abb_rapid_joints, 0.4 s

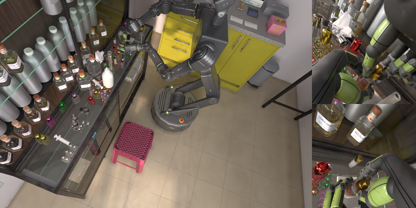R joints 83 7 -97 64 49 -85 102, 619 -53 83, 1 0 -100, 79 -62 1, 15, tips 13 31 124, 24 61 126, 7 62 125, -10 42 56, -22 42 51. L joints 30 -1 -50 75 -39 -54 142, 619 -51 46, 70 -58 -42, -63 -77 0, 28, tips 15 -24 124, 24 -66 125, 7 -68 125, -10 -43 56, -22 -42 50. Torso joints 439. Base. Camera 313 1059 1142, -5 -50 -86, -97 -18 16
T_ROB_R: MoveAbsJ [82.6,6.5,-97.5,64.2,49.4,-85.0,102.1], vmax, fine, tool0;
T_ROB_R: g_MoveTo 15.3;
T_ROB_R: Set_thumb [13.5,31.2,124.0];
T_ROB_R: Set_index [23.5,61.0,125.5];
T_ROB_R: Set_middle [6.6,62.0,124.9];
T_ROB_R: Set_ring [-10.3,42.1,56.3];
T_ROB_R: Set_little [-21.8,41.7,50.7];
T_ROB_L: MoveAbsJ [29.7,-1.1,-50.0,74.7,-39.3,-54.0,142.3], vmax, fine, tool0;
T_ROB_L: g_MoveTo 27.6;
T_ROB_L: Set_thumb [15.4,-24.2,124.1];
T_ROB_L: Set_index [23.9,-65.8,125.1];
T_ROB_L: Set_middle [6.7,-67.9,124.5];
T_ROB_L: Set_ring [-10.0,-42.9,55.5];
T_ROB_L: Set_little [-21.9,-42.2,50.4];
Set_torso [439.3];
Set_base [0.0,0.0,0.0];

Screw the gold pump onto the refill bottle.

T_ROB_R: MoveAbsJ [80.3,-7.3,-92.8,38.8,51.6,-97.5,115.7], vmax, fine, tool0;
T_ROB_R: g_MoveTo 0.8;
T_ROB_R: Set_thumb [16.1,43.1,120.6];
T_ROB_R: Set_index [22.5,55.0,123.5];
T_ROB_R: Set_middle [6.1,56.4,122.8];
T_ROB_R: Set_ring [-10.5,42.2,56.4];
T_ROB_R: Set_little [-21.3,41.3,51.1];
T_ROB_L: MoveAbsJ [29.7,-1.1,-50.0,74.8,-39.2,-54.0,142.3], vmax, fine, tool0;
T_ROB_L: g_MoveTo 12.9;
T_ROB_L: Set_thumb [17.8,-51.9,115.0];
T_ROB_L: Set_index [21.6,-53.5,121.4];
T_ROB_L: Set_middle [5.8,-52.7,118.2];
T_ROB_L: Set_ring [-10.3,-42.3,55.8];
T_ROB_L: Set_little [-21.6,-42.2,50.3];
Set_base [-0.2,0.2,0.0];
